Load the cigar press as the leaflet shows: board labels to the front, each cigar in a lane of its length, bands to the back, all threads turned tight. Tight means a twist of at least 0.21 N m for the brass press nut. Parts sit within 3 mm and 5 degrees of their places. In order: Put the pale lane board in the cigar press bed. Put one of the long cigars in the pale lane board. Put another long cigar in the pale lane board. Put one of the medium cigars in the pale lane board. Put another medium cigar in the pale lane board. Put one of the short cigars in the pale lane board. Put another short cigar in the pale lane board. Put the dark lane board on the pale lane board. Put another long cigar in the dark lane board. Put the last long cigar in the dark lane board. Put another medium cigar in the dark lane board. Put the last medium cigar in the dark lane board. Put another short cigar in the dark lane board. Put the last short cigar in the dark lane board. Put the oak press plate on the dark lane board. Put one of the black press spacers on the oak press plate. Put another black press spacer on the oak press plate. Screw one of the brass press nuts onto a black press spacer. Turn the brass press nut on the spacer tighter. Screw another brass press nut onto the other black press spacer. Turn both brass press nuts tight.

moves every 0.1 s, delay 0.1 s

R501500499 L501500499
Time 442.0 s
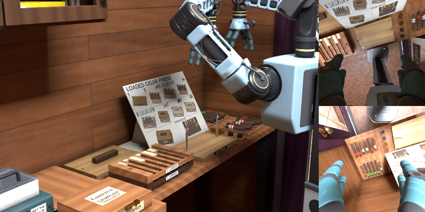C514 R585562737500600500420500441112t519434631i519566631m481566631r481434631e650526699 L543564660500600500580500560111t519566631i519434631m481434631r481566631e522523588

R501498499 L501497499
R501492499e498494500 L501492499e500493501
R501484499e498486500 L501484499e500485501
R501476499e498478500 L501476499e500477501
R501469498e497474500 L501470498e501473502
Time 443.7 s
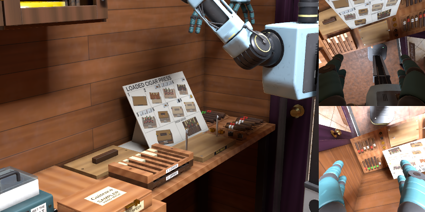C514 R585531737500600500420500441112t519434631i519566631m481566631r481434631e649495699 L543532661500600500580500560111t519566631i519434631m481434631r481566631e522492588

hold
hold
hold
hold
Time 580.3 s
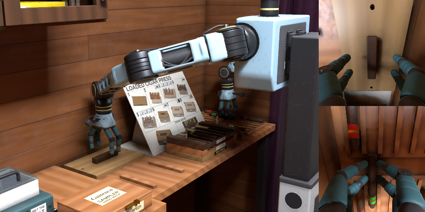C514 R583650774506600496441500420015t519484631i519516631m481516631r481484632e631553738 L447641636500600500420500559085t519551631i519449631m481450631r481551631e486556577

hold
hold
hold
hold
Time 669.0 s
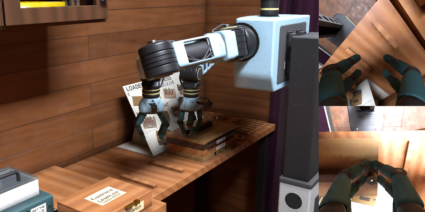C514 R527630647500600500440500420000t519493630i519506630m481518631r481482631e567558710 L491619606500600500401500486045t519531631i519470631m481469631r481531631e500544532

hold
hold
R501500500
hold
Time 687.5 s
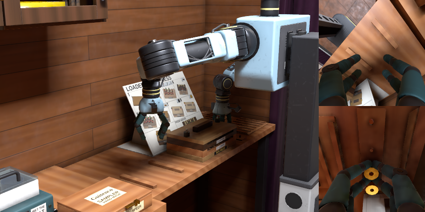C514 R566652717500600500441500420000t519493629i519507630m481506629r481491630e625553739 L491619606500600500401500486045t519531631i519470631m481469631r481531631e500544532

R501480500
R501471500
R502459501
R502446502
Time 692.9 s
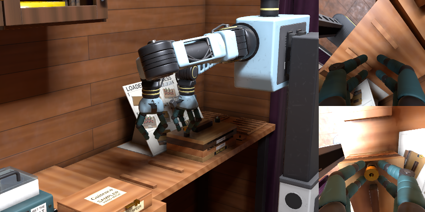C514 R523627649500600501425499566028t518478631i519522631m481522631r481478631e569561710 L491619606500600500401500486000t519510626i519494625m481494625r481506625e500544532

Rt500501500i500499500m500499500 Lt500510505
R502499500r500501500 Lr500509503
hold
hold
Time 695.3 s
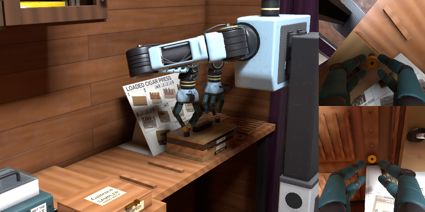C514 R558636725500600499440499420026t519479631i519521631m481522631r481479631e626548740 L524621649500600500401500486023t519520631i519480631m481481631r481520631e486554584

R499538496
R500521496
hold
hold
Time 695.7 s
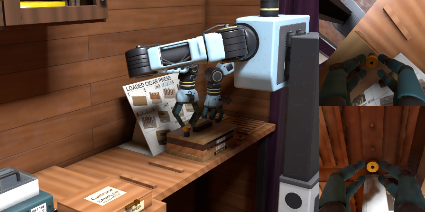C514 R558646724500600500440500420026t519479631i519521631m481522631r481479631e622552739 L524622649500600500401500486023t519520631i519480631m481481631r481520631e486554584

R500500499
hold
hold
hold
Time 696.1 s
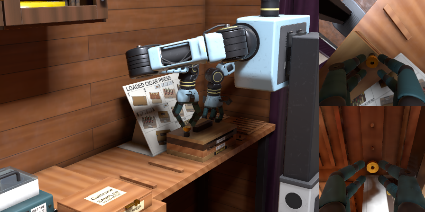C514 R557646724500600500440500420026t519479631i519521631m481522631r481479631e622552739 L524622649500600500401500486023t519520631i519480631m481481631r481520631e486554584

R500499498
R499499498 L500500498
hold
hold
hold
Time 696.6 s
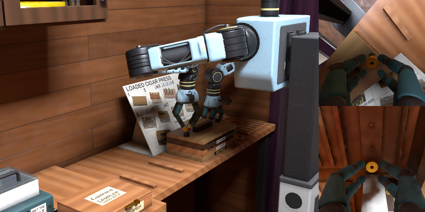C514 R557646724500600500440500420026t519479631i519521631m481522631r481479631e622552739 L524622649500600500401500486023t519520631i519480631m481481631r481520631e486554584

hold
R501505499 L501505500t500498499i500503499m500504499r500497499
R501511498501500499500 L501511500t500494498i500509497m500510497r500490497
R502516498 L501515500t500497499i500504499m500504499r500496499
R501516499 L501515500t500494498i500509497m500508497r500491497
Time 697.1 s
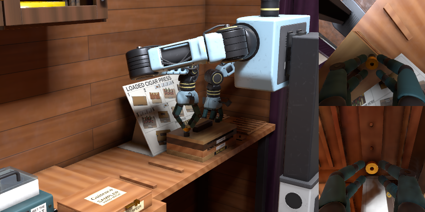C514 R557649724500600500440500420026t519479631i519521631m481522631r481479631e620554739 L524624649500600500401500486014t519516630i519486629m481487629r481514629e486555584

R501511499 L501510499t500503502i500496502m500495502r500504502
Lt500504502r500505502
R501501498500500501500 Lr500507502
Lr500503501
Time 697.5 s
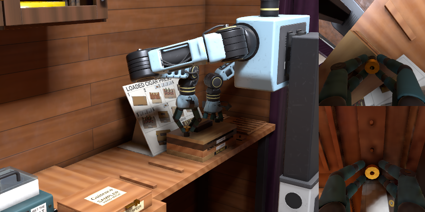C514 R557652724500600501440501420026t519479631i519521631m481522631r481479631e620555739 L524627649500600500401500486019t519518631i519483631m481483631r481517631e486557585

L500500499
R500499499 L500500499m500499500
Rt500505500i500495500m500496500r500504500 Lt500494500i500505500m500506500r500495500
Lm500506500
Rt500505500i500495500m500496500r500504500 Lt500494500i500505500r500495500
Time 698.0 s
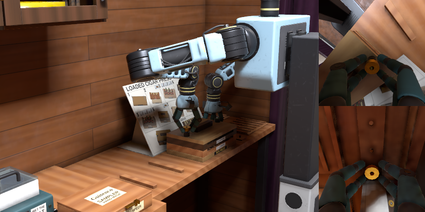C514 R557652724500600500440500420022t519481631i519519631m481520631r481480631e620555739 L524627649500600500401500486016t519516632i519484631m481484631r481517631e486557585

Rt500505500i500495500m500496500r500504500 L501500499t500494500i500505500m500506500r500495500
Rt500505500i500495500m500496500r500504500 Lt500494500i500505500m500506500r500495500
Rt500505500i500495500m500496500r500504500 Lt500494500i500505500m500503500r500495500
Rt500505500i500495500m500496500r500504500 Lt500498499i500501499m500502499r500499499
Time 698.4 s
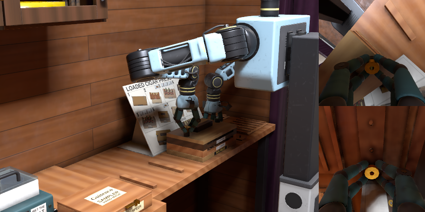C514 R557651723500600500440500420010t519487631i519513631m481515631r481485631e620555739 L524627649500600500401500486004t519510632i519489631m481489632r481512632e486557585

Rt500505500i500495500m500496500r500504500 Lt500495497i500507497m500508496r500493497
Rt500501500i500495500m500496500r500504500 Lt499491495i500513494m500515493r500487494
Rt500502499i500496498m500498499r500503499 Lt499488494i500516492m500518491r500483492
Rt500506497i500491495m500492496r500508496
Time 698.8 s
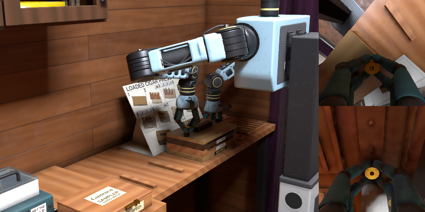C514 R557651723500600500440500420003t519490631i519510632m481513631r481488631e620555739 L524627649500600500401500486000t519507630i519492630m481491631r481510631e486557585

Rt500510496i500487493m500487494r500513494 L500499499m500516492
R501496499t500507497i500490495m500490496r500510496 L500499499500512500500
R501489499i500491496r500510496 L500499499500533500500
R501480500 L500499499500553500500
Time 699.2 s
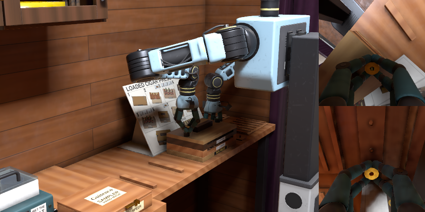C514 R557651723500600500440500420000t519494630i519507630m481510630r481489630e620554739 L524628649500600500400500492000t519504629i519493629m481492631r481510631e486556585

R501472500 L500499499500565501500e498486506
R501463500t499505498i500490496m500491497 L500499499500569501500
R501453501t499506497i500488495m500489495r500512495 L501499499500570501500
R502445498t499507497i500487494m500487495r500514494 L501499499499570500500
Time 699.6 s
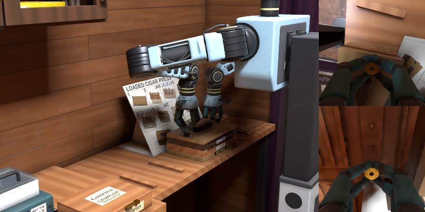C514 R558642724500600501440500420000t519494630i519507630m481510630r481489630e624550740 L524628649500600501419499559000t519503629i519494629m481492630r481510630e486552586

R502441492t500508496i500486493m500487494 L501499499499570500500
R503449478m500487494r500514493 L500498499500570500500e499486506
R503466460e494490501 L501498500500570500500
R503483447e485495502 L501498499500569500500
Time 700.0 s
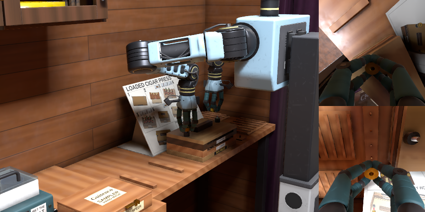C514 R558624720499600501440500420000t519494630i519507630m481509630r481490630e628545740 L524628649500600500486500599000t520503629i519494629m481493630r481509630e485548588

R502496442 L501498499500569501500
R502502447 L501498499500570500500
R502504456 L501498499500570500500
R502503469 L501498499500570500500
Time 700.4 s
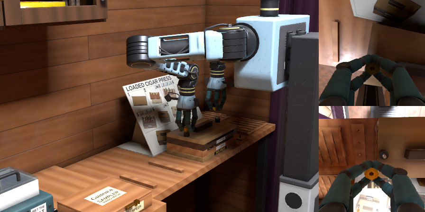C514 R559622703500600501440501420000t519494629i519507630m481509630r481490630e621546740 L524628649500600500561500579000t520503629i519494629m481493630r481509630e485545590

R502501482 L501498499501570500500
L502498499500570500500e501489506
L502498499500570500500
L502498499500570500500
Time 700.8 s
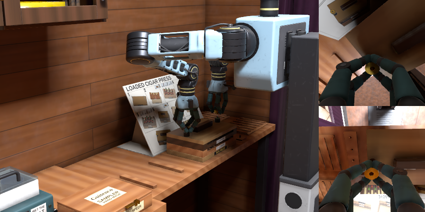C514 R559623697500600501440501420000t519494629i519507630m481509630r481490630e618546740 L524628649500600500599500512000t520503629i519494629m481493630r481509630e485542591

L502498499500570500500
L501498498500570500500e502490505
L501498498500570500500
L501498498500570500500
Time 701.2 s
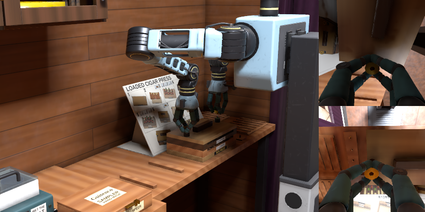C514 R559623697500600500440500420000t519494629i519507630m481509630r481490630e619546740 L524628650500600500578500437000t520503629i519494629m481493630r481509630e486539593

L501498498500570500500
L501498498500570500500
L501498498500570500500e502489505
L501498498500558500500
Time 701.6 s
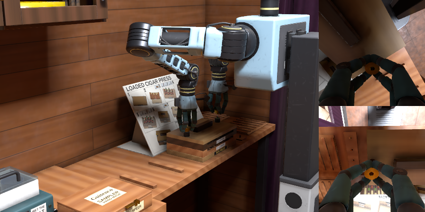C514 R559623697500600500440500420000t519494629i519507630m481509630r481490630e619546740 L524628650500600500509501400000t520503629i519494629m481493630r481509630e486536594

L501498498500537500500
hold
hold
hold
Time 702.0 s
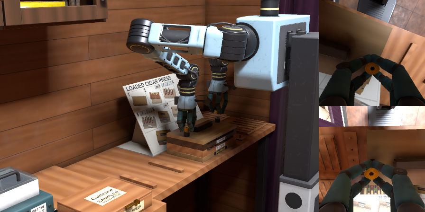C514 R559623697500600500440500420000t519494629i519507630m481509630r481490630e619547740 L524628650500600501467501406000t520503629i519494629m481493630r481509630e486534595

hold
hold
hold
R501499498
R501499497
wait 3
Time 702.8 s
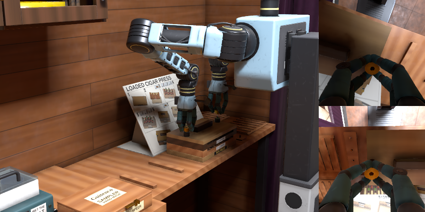C514 R559623697500600500440500420000t519494629i519507630m481509630r481490630e618547740 L524628650500600501467500406000t520503629i519494629m481493630r481509630e486534595

L500498498t499495497i500512494m500514493
Lt499499499i500507497m500508496r500491496
Lt499508501i500497500m500497499r500501499
Lt499513503i500490502m500490501r500508501
Lt499514503i500489502m500490501r500508501
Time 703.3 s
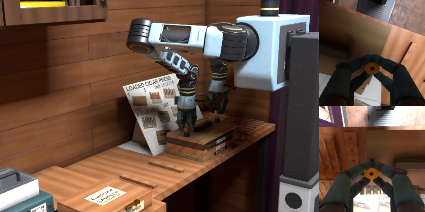C514 R559623697500600500440500420000t519494629i519507630m481509630r481490630e618547740 L524628649500600500467500406002t520510630i519491630m481490630r481511630e486534595

Lt499511502i500489501m500490501r500508501
Lt499504500i500494500m500494500r500504500
Lt500500499i500499500m500499500r500501500
L501500499500496500500
